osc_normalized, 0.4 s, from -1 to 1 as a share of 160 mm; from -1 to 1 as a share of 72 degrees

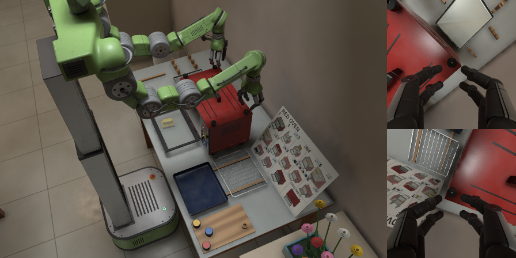R 635 -199 300, 0 0 -100, -41 91 0, 34, tips 18 -25 146, 18 25 147, -18 24 146, -18 -25 147. L 630 142 301, 0 -1 -100, 72 70 0, 35, tips 18 25 146, 18 -26 147, -18 -25 147, -18 25 147. Base. Camera 31 -1133 1442, 21 60 -77, 93 -37 -5

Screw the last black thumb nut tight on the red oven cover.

[0.002, 0.003, 0.005, 0.000, 0.004, 0.000, 0.46, 0.000, 0.000, 0.000, 0.000, 0.000, 0.000, 0.000, 0.000, 0.000, 0.000, 0.000, 0.000, 0.000, -0.002, 0.001, 0.000, 0.000, 0.000, 0.45, 0.000, 0.000, 0.000, 0.000, 0.000, 0.000, 0.000, 0.000, 0.000, 0.000, 0.000, 0.000, -0.418, 0.000, 0.000]
